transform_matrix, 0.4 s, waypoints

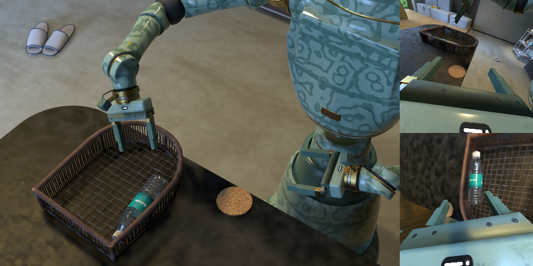R 561 -349 954, 33 45 -83, 33 -88 -35, 84. L 387 29 945, 20 -95 -24, -98 -22 2, 110. Camera 1366 423 2164, -56 -40 -73, -58 82 -1
right matrix: 0.887 0.326 0.326 0.561 0.155 -0.877 0.454 -0.349 0.434 -0.352 -0.829 0.954; gripper: 0.084
left matrix: 0.070 -0.976 0.204 0.387 -0.231 -0.215 -0.949 0.029 0.971 0.020 -0.240 0.945; gripper: 0.110

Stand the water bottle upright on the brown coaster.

right matrix: 0.985 0.145 0.090 0.612 0.112 -0.948 0.297 -0.349 0.129 -0.283 -0.951 0.881; gripper: 0.079
left matrix: 0.041 -0.991 0.125 0.422 -0.314 -0.131 -0.940 0.005 0.949 0.000 -0.316 0.877
